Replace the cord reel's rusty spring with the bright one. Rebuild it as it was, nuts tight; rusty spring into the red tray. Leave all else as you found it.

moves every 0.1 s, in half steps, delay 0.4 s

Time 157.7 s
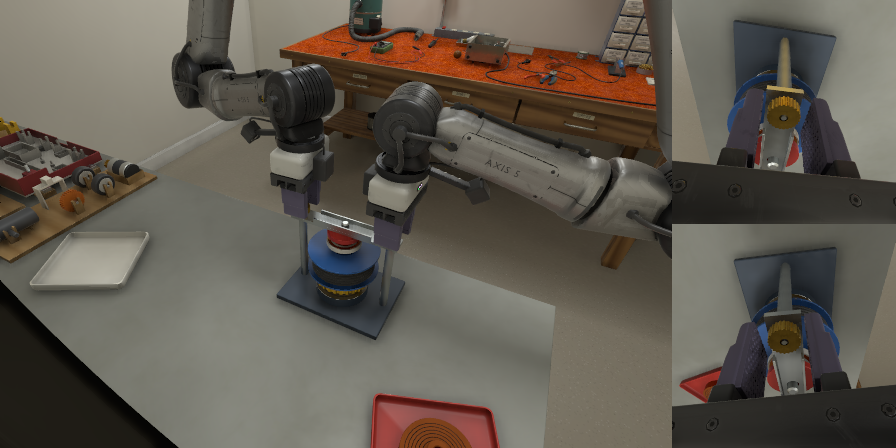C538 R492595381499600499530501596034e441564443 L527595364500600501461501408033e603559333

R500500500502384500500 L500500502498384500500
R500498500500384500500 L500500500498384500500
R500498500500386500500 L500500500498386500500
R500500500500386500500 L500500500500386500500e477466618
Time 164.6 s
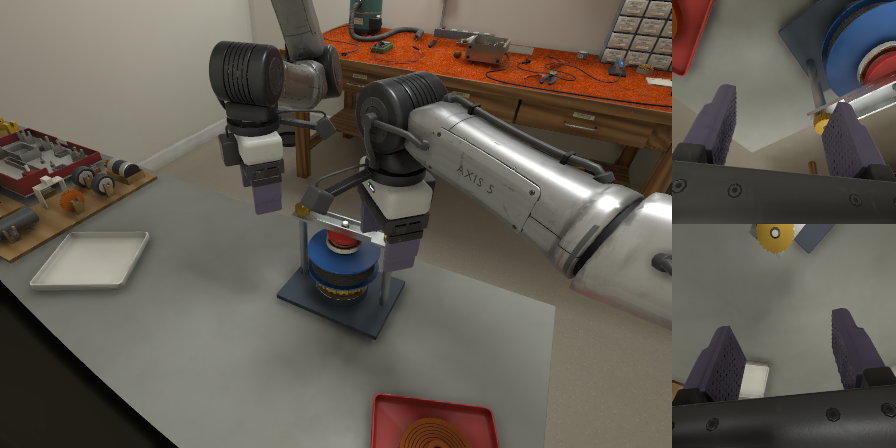C538 R476587376500600500542500409070e493564452 L522587347500600500468500595070e573541283

hold
hold
hold
hold
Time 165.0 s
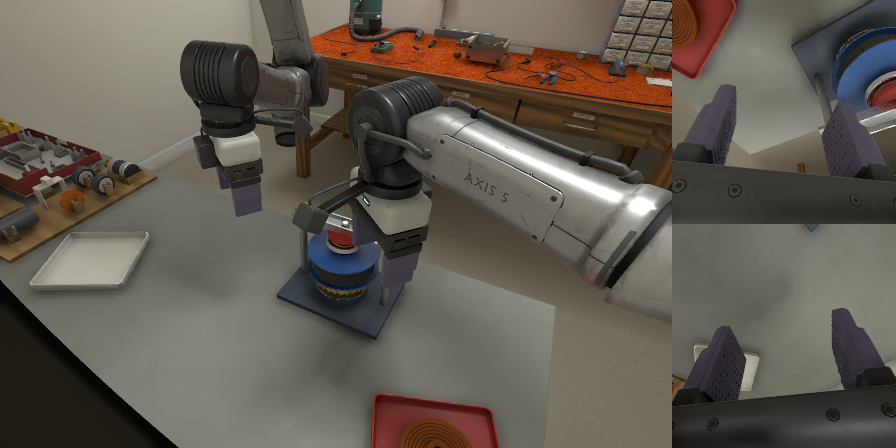C538 R470586374500600500548500412070e488566449 L520586341500600500462500592070e575538280

hold
hold
hold
hold
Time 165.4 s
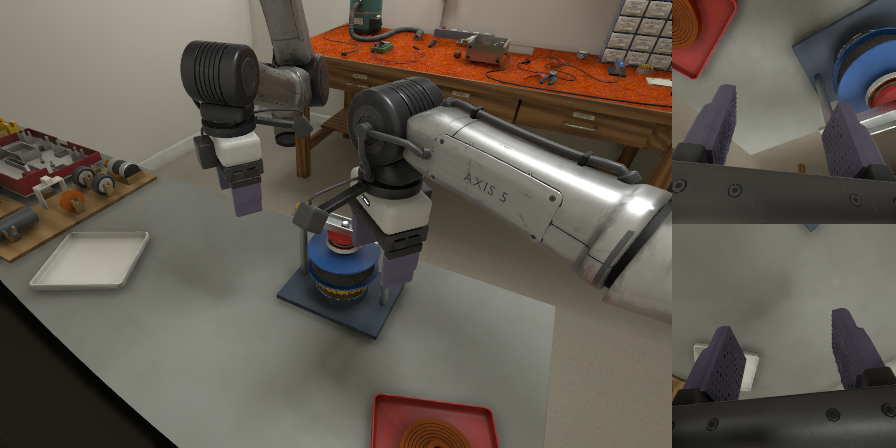C538 R470586374500600500548500412070e488566450 L520587341500600500462500592070e575538280

hold
hold
hold
hold
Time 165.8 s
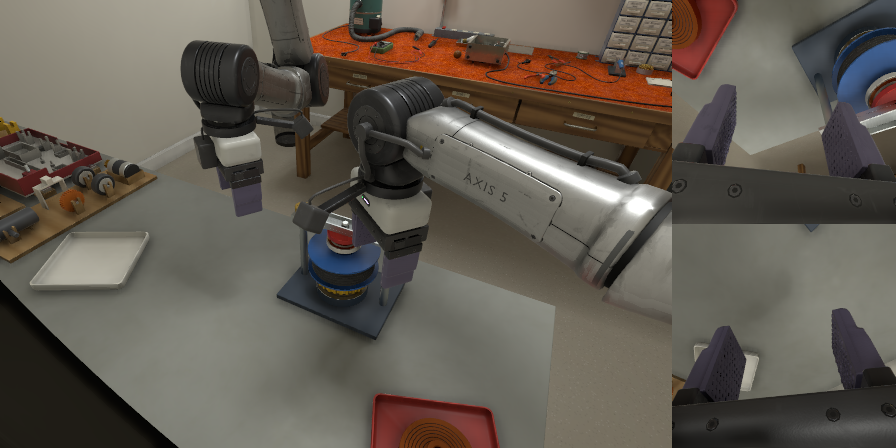C538 R470586374500600500548500412070e488566450 L520587341500600500462500592070e575538280

done
